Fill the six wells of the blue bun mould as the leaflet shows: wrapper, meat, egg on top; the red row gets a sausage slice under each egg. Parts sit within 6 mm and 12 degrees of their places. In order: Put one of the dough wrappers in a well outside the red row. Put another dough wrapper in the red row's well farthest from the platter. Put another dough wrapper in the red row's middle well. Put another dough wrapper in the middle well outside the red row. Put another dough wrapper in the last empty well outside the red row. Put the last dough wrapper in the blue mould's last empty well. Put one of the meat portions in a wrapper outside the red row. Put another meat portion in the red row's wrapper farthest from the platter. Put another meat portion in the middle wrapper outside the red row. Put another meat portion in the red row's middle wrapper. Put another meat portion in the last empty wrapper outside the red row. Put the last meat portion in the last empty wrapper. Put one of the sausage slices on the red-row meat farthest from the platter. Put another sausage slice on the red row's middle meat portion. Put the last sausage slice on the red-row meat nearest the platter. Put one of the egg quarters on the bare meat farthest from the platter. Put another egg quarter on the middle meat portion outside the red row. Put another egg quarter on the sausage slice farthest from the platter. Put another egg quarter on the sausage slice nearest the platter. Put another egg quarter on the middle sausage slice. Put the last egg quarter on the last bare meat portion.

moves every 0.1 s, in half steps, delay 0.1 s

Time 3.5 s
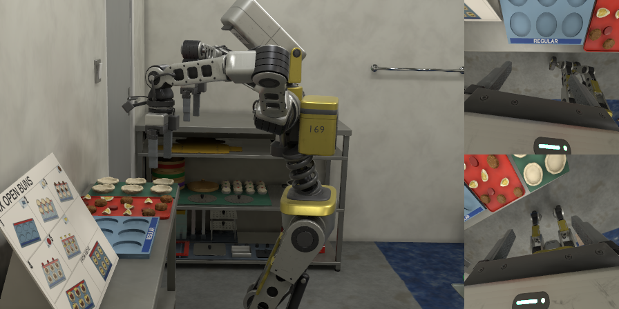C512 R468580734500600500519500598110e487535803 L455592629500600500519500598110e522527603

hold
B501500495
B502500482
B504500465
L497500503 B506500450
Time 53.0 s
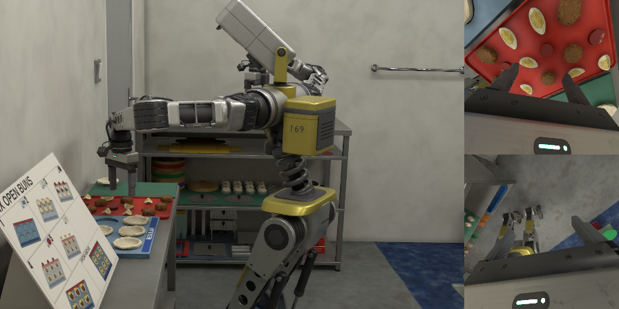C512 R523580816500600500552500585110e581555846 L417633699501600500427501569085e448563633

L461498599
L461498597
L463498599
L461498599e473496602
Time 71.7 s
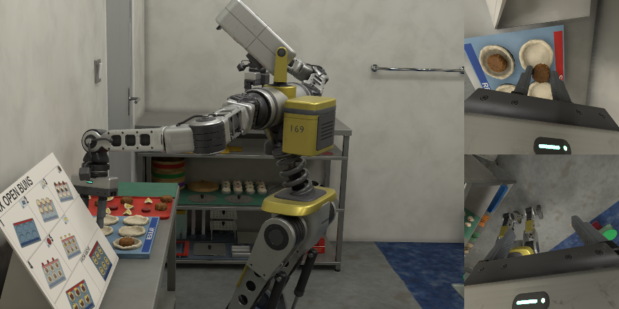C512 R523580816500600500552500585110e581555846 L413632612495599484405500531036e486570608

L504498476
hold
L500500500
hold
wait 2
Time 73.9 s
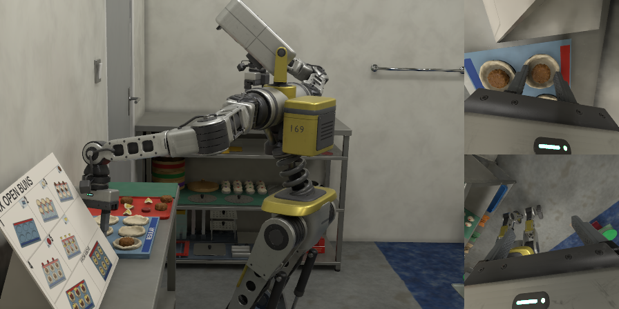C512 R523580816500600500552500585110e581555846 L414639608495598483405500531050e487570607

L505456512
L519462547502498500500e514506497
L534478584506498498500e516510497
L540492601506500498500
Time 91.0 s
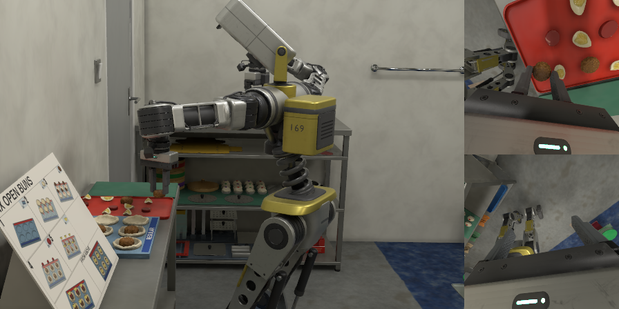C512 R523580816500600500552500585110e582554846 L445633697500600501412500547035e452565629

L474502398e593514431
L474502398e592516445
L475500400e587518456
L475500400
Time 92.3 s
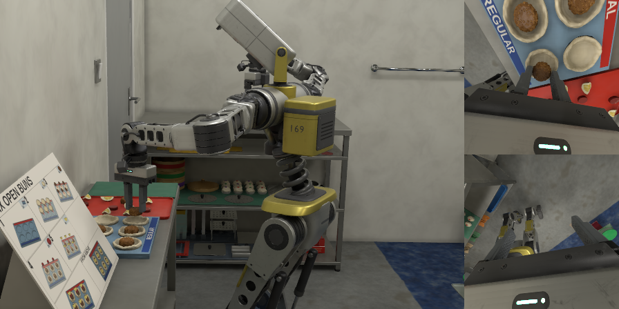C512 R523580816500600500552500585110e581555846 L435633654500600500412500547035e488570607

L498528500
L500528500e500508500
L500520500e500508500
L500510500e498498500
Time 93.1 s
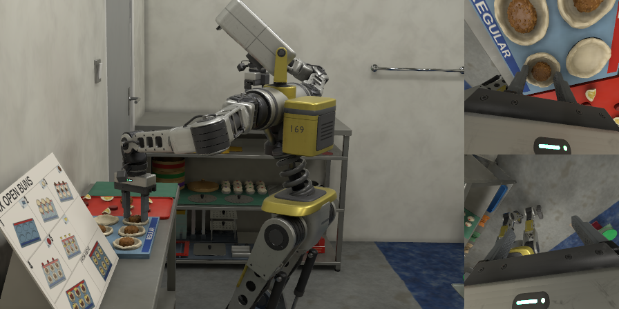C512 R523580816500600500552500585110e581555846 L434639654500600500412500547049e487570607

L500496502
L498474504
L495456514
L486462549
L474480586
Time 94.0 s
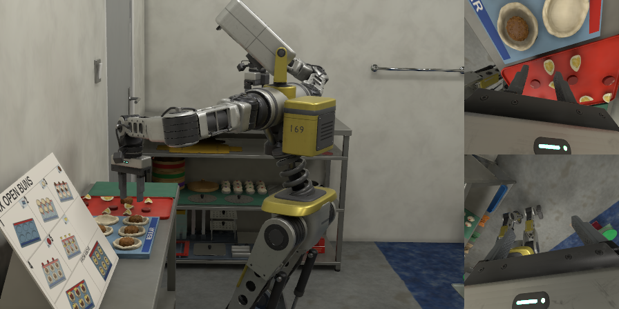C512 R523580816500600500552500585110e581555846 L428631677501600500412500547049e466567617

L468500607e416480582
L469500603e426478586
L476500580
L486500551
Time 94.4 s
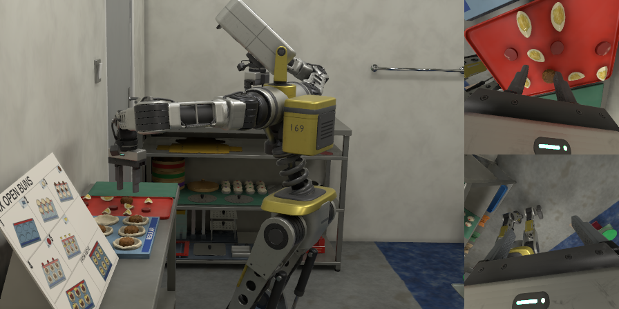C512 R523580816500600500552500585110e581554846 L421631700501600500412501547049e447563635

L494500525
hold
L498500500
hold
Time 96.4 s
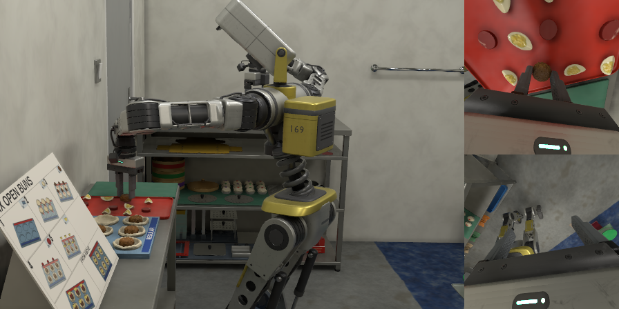C512 R523580816500600500552500585110e581555846 L418638707500600500412500547035e442565642

L490476413
L488490393
L488496391
L488500391
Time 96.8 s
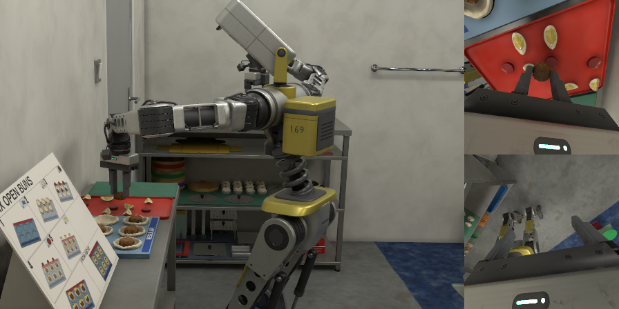C512 R523580816500600500552500585110e581555846 L417633688500600501412500547035e452565629

L488500389
L488500389
L488500395
L492500418
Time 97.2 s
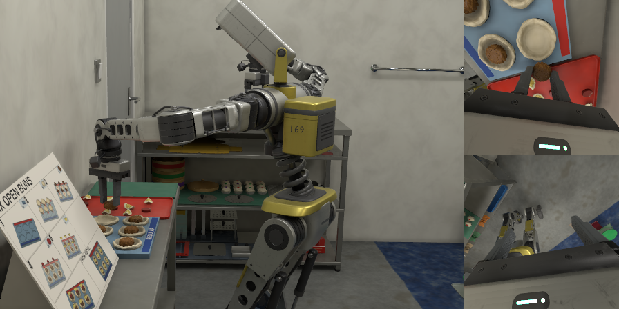C512 R523580816500600500552500585110e581555846 L414633663500600501412500547035e466567617

L494500448
L496500476
hold
hold
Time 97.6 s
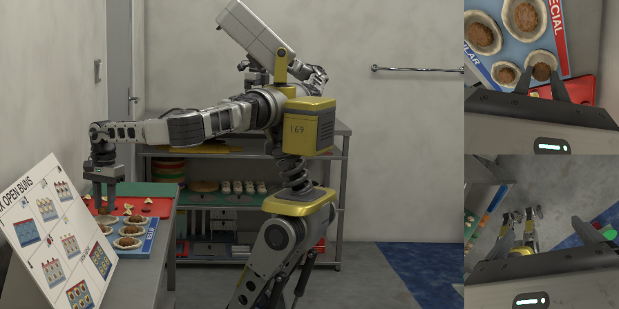C512 R523580816500600500552500585110e581555846 L413633654500600500412500547035e472567613

L500500500
L500502500
L500516500
L500528500
L500528500
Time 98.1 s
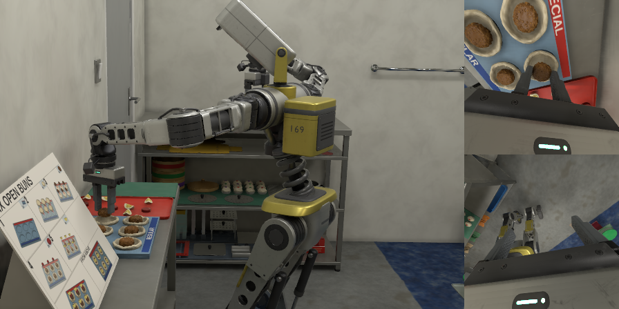C512 R523580816500600500552500585110e581555846 L413635654500600500412500547035e472567613

L500520500
L500512500
L500506500500500500514
hold
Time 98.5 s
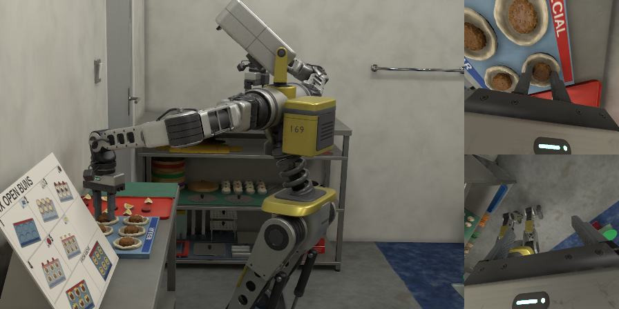C512 R523580816500600500552500585110e581555846 L413639654500600500412500547035e471567614

hold
hold
L500496502
L500478502
L499460510
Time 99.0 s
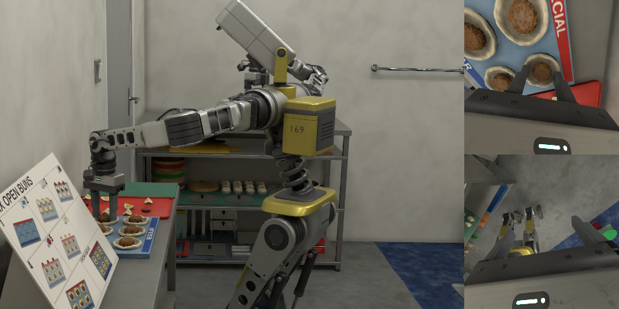C512 R523580816500600500552500585110e581555846 L413639654500600500412500547049e471567614

L499464542500506500500
L496480579500512500491
L495496599500514500500
L495504601500512500500e437490543
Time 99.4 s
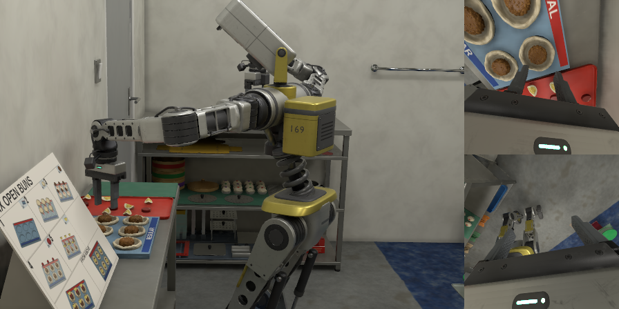C512 R523580816500600500552500585110e581555846 L412632663500600500414500551048e467567616

Re502496498 L497508598500512500500e438486551
L497508594500514500500
L495504573500510500500
L500504548500506500500
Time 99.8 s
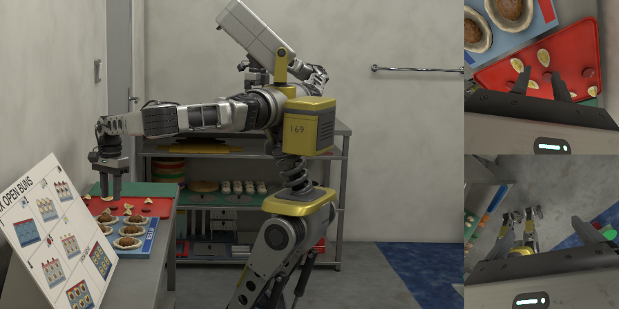C512 R523580816500600500552500585110e582554846 L411633684500600500420500560040e453565627

L500502524
hold
hold
hold
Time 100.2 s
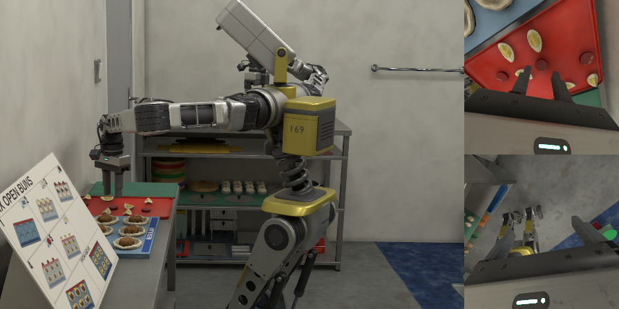C512 R523580816500600500552500585110e581554846 L411634691500600499421500562040e449564632

hold
L500524498
L500546498
L500546500502500500500
L498534500
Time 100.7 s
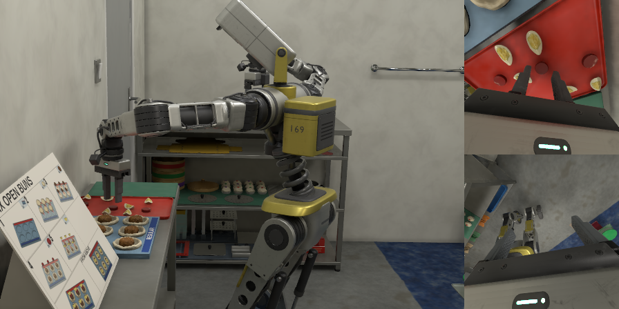C512 R523580816500600500552500585110e582554846 L411639691500600500421500562040e449565632

L500520500
L500508500
hold
L500500500
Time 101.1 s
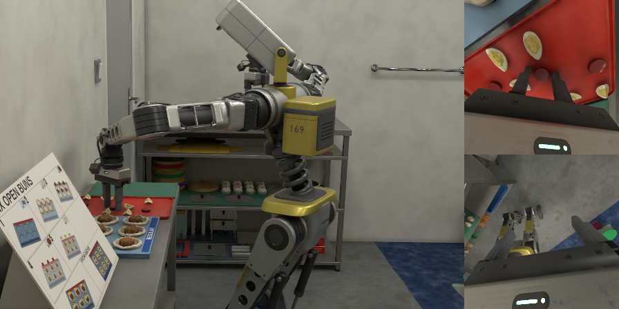C512 R523580816500600500552500585110e582554846 L411644691500600500421500562040e448566633

L500500500500500500482
hold
hold
hold
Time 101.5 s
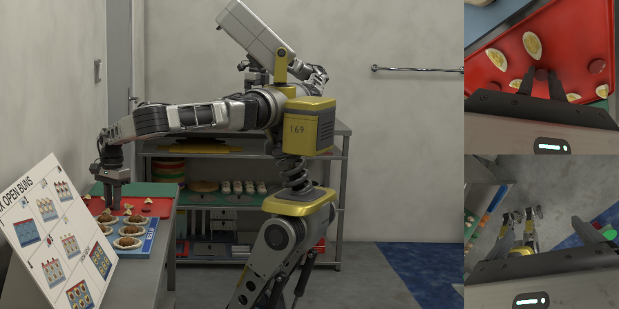C512 R523580816500600500552500585110e582554846 L411644691500600500421500562027e448566633

L500496500
L500476500
L501456492500498500500
L503456458500490500500
L502470422500482500500
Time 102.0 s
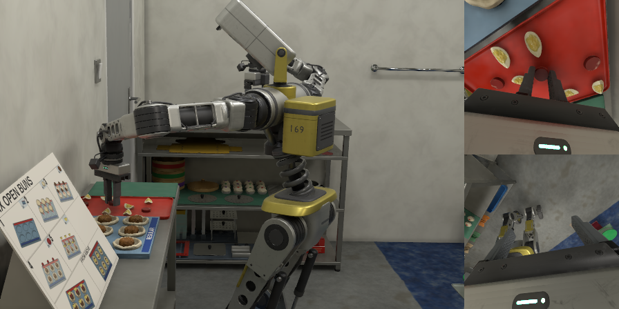C512 R523580816500600500552500585110e582554846 L411639690500600501421499561026e449566631

L503482404500478500500
L505490399498476498500
L505494399498474498500
L503496400500474500500
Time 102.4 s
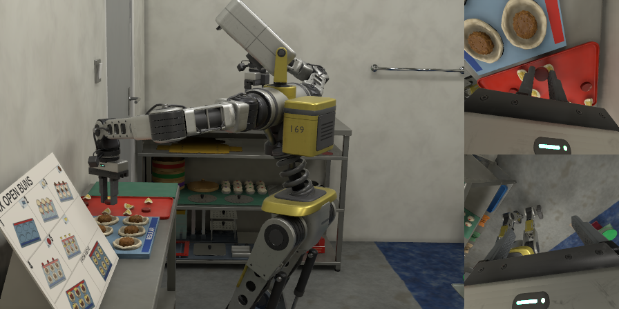C512 R523580816500600500552500585110e582554846 L412634671500600500412500548026e462566620

L503496398500476500500
L503494398498476500500
L505496399498476500500e551512478
L505496399500476500500e547514481
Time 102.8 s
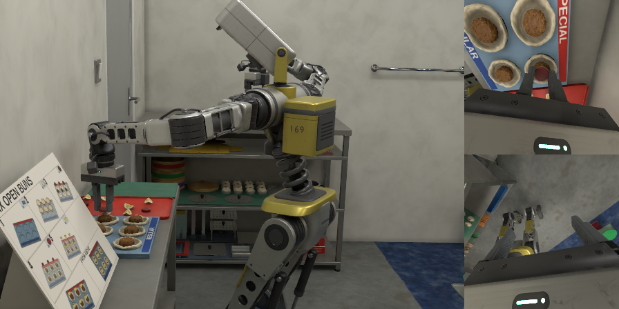C512 R523580816500600500552500585110e582554846 L413633648500600500405500530026e474568612

L503494400500476500500e539508485
L503494400498474500500e531508490
L503494400498474500500
L503496404500476500500
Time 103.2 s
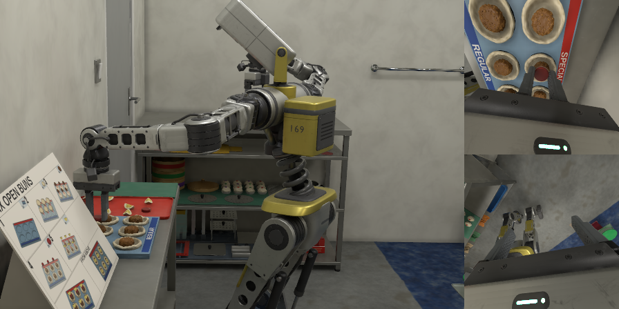C512 R523580816500600500552500585110e582554846 L414632626500600500401500512026e483570609

L504498423500482500500
L502498452498488500500
L500498478
L500498494
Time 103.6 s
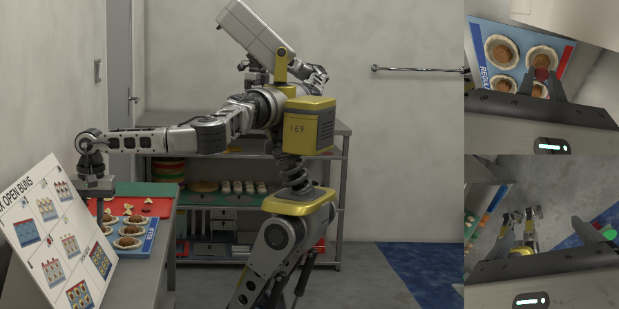C512 R523580816500600500552500585110e582554846 L414631609500600500400500497026e486571608

hold
hold
L500516500
L500530502
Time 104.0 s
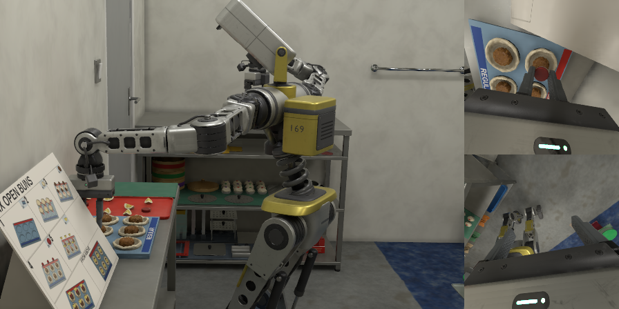C512 R523580816500600500552500585110e582554846 L414631609500600500400500497026e486570608

L500528502
L500520500
L500512500
L500506500502500500514
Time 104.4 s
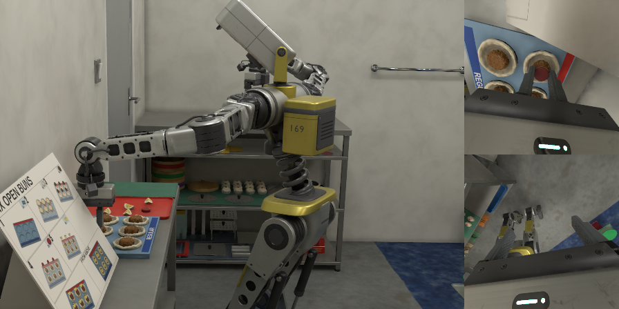C512 R523580816500600500552500585110e582554846 L414637609500600500400500497026e486570608

hold
L500500500500500500500
hold
L500496502
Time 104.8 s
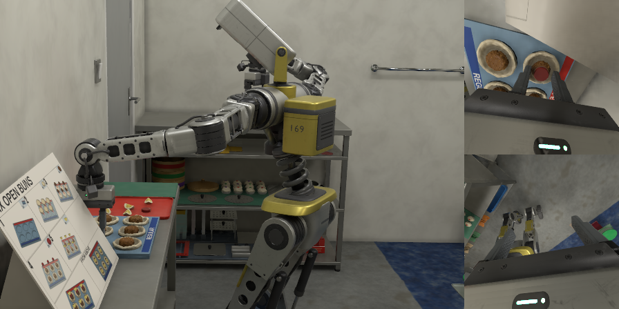C512 R523580816500600500552500585110e582554846 L414637609500600500400500497040e485570608

L500476504
L505458510500504500500
L513464543500518500500e514508497
L524482578500530500500
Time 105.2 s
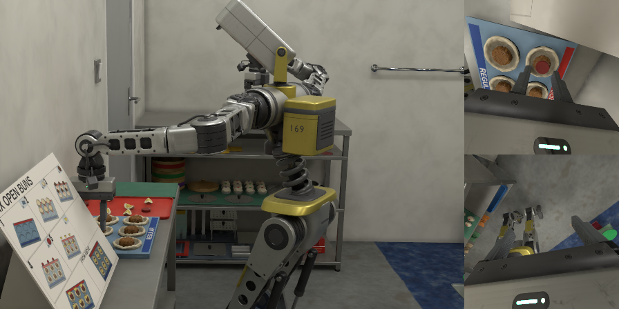C512 R523580816500600500552500585110e582554846 L415631611500600500400500500040e486570608

L527496594500536500500
L529504596500536500500
L527506596500536500500
L527506596500536498500e486500503
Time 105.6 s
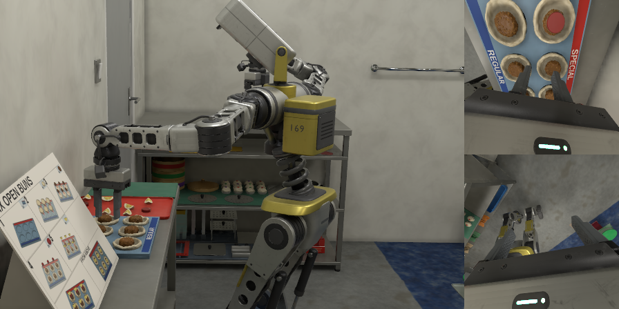C512 R523580816500600500552500585110e582554846 L421630631499600500404499527040e489571607

L527506596502536498500e478502506
L527506596502536500500
L527506596502538500500
L527506596500538500500
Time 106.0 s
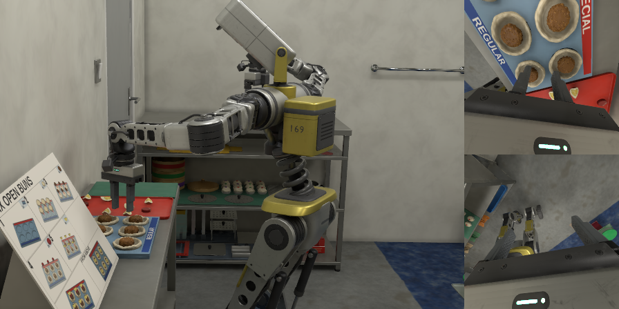C512 R523580816500600500552500585110e582554846 L427632653500600500415500552040e485570608

L527506596500536500500
L527506596502536498500
L527506596502536498500
L527506592502534500500
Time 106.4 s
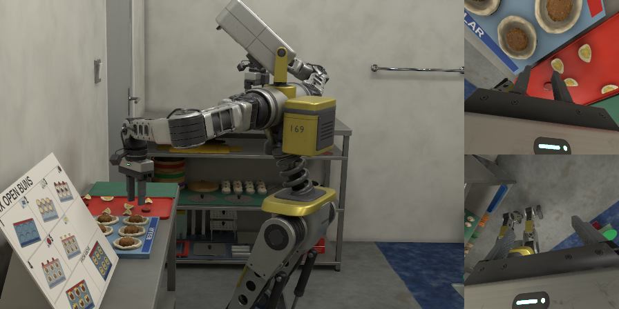C512 R523580816500600500552500585110e582554846 L433633674500600500433500574040e473568613

L521504571500526500500
L513502547500518500500
L506500522
L500500506502502500500
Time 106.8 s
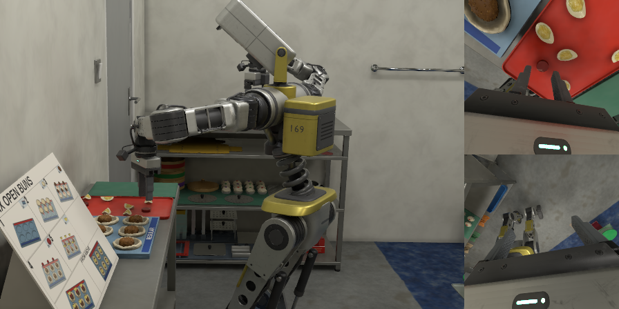C512 R523580816500600500552500585110e582554846 L437634688500600500447500585040e461567620

hold
hold
L500524500
L500546500
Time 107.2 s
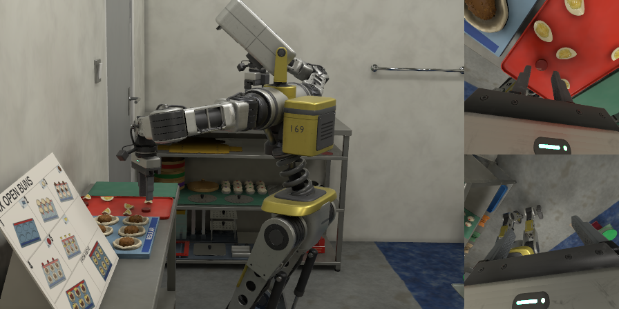C512 R523580816500600500552500585110e582554846 L437634688500600501447499585040e460567621

L498546500
L498534500
L500518500
L502508500
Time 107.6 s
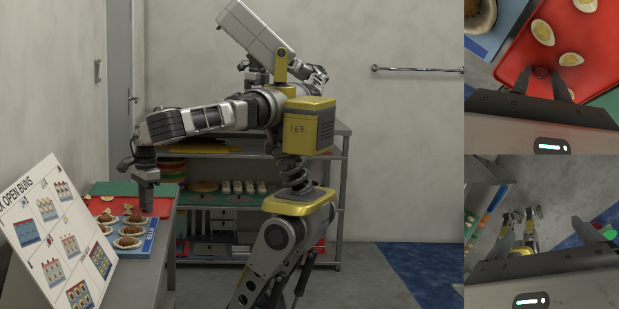C512 R523580816500600500552500585110e582554846 L437643688500600500447500585040e459568622

L500502500
hold
L500500500500500500482
L500500500
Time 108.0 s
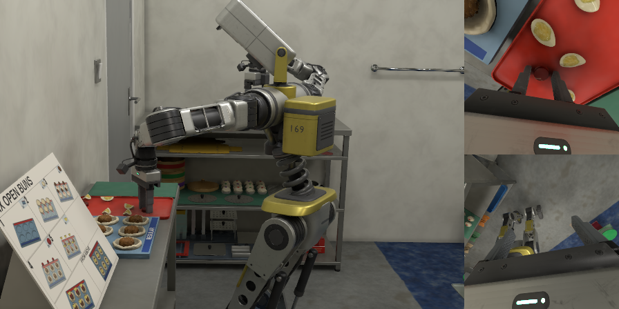C512 R523580816500600500552500585110e582554846 L437644688500600500447500585040e458568622

hold
hold
L500496500
L500476498
L497456492
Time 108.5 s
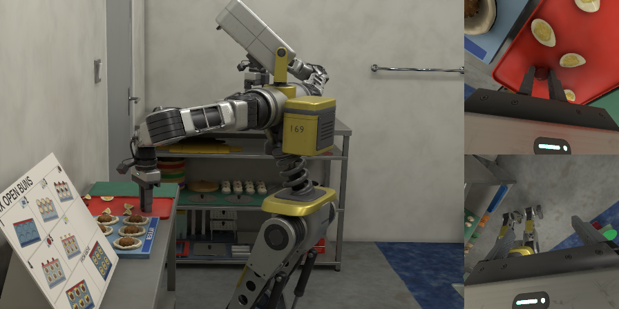C512 R523580816500600500552500585110e582554846 L437644688500600500447500585026e458568622

L485456459
L471468426
L463480408
Re500498500 L459488405e558512468
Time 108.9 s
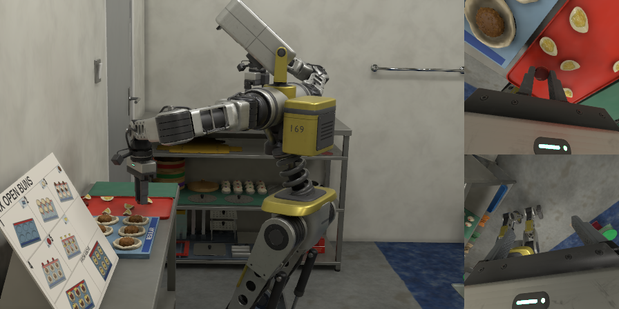C512 R523580816500600500552500585110e582554846 L433635679500600501447500585026e467567616

L461494405
L461494405
L461494403
L461492405
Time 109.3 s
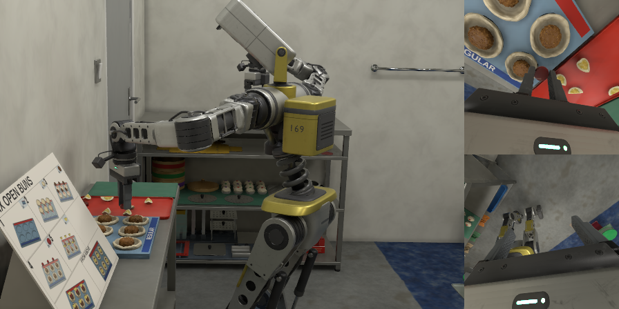C512 R523580816500600500552500585110e582554846 L425633658500600501447499585026e478569610

L461492405
L461492409e510506497
L471494428
L481496453
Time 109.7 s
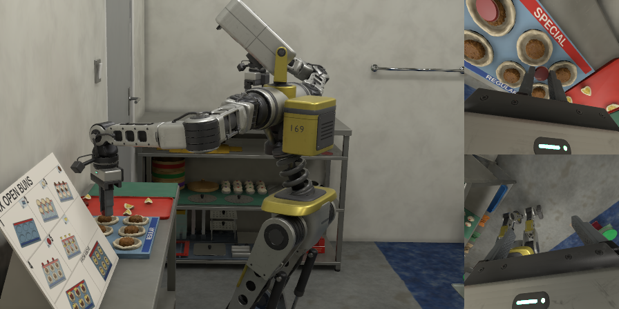C512 R523580816500600500552500585110e582554846 L416631637500600501447499585026e482570609

L490498479
hold
L500500500
hold
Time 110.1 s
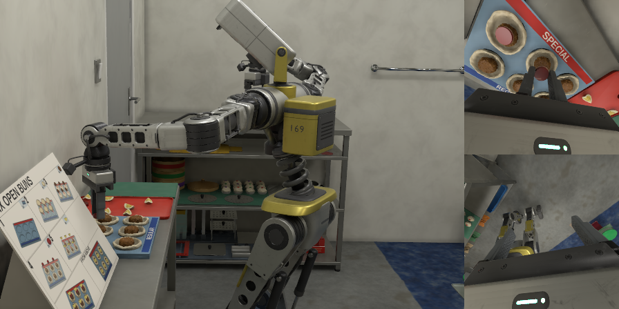C512 R523580816500600500552500585110e582554846 L414631631500600500447500585026e482570609

L500502500
L500516502
L500528502
L500528500
L502522500
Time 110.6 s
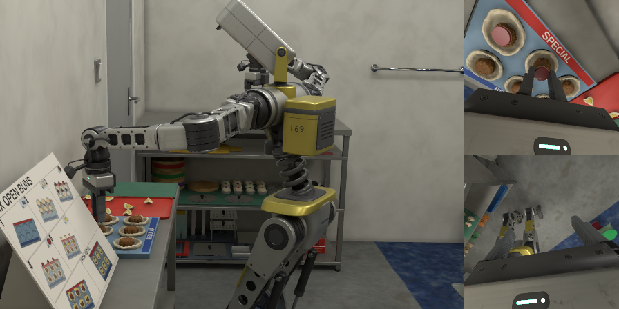C512 R523580816500600500552500585110e582554846 L414634631500600500447500585026e481569609

L500512500
L500504500500500502514
L500502500
hold
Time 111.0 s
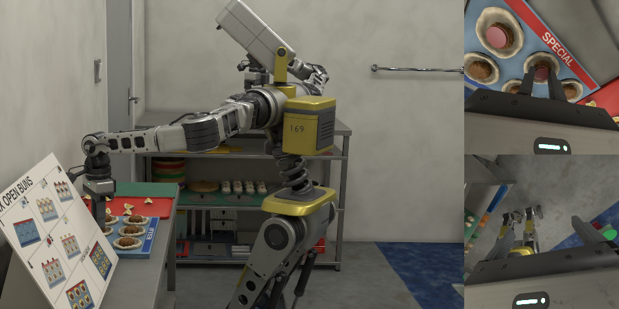C512 R523580816500600500552500585110e582554846 L414637631500600500447500585027e481569609

hold
L500496500
L500476502
L497458508498502500500
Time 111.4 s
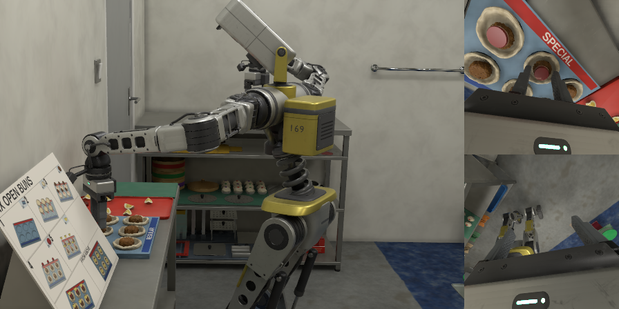C512 R523580816500600500552500585110e582554846 L414636631500600500447500585040e482569609

L483464541496510504500
L469482574496518506500
L463496591495520508500
L461502593495520510500
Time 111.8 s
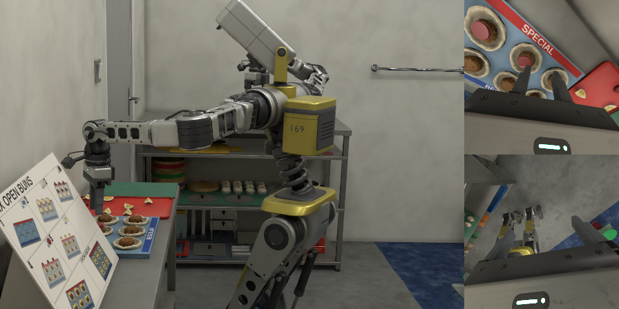C512 R523580816500600500552500585110e582554846 L409630642496600498455500589040e477568611

L463506595497522510500
L463506593497522510500
L463506593497522510500
L461504593499522510500
